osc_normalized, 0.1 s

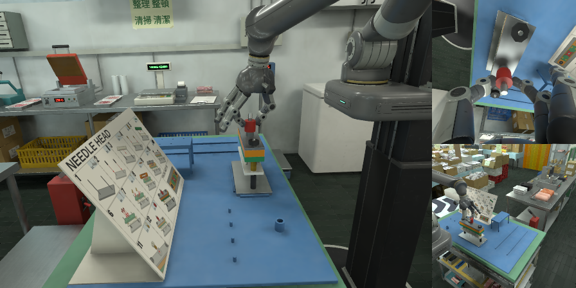R 438 57 218, 9 -20 -98, 96 27 3, 29, tips 0 -27 175, 30 99 175, 0 25 178, -30 99 175. Base. Camera 541 902 458, 1 -94 -35, -100 0 -3

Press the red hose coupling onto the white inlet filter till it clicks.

[0.001, 0.001, -0.010, 0.000, 0.000, 0.000, 0.83, 0.000, 0.020, -0.010, 0.000, 0.000, 0.000, 0.000, -0.031, -0.022, 0.000, 0.000, 0.000, 0.000, 0.000, 0.000]
